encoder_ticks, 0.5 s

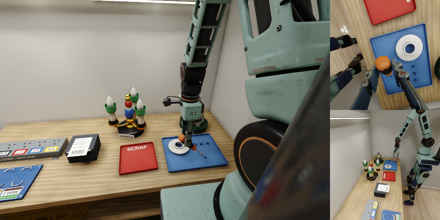R joints -10 25 -6 131 3 24 -89, 385 23 153, 0 -2 -100, 100 2 0, 32. Torso joints 453. Base. Camera -87 187 580, 85 -13 -51, -14 -99 2
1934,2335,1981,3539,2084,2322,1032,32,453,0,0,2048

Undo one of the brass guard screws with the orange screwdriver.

2394,2354,2229,3499,2372,2481,556,0,453,0,0,2048
